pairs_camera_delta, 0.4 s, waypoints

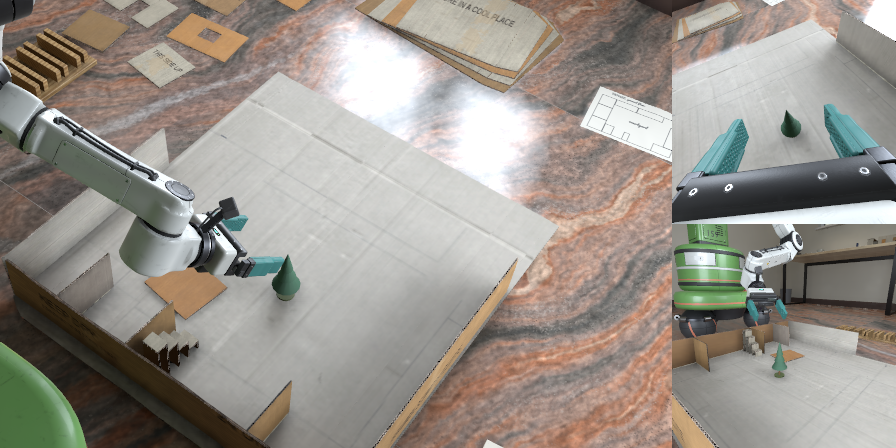R -131 32 1614, 62 1 79, 60 64 -48, 94. Camera 1466, 8 -64 -77

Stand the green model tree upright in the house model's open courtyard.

done
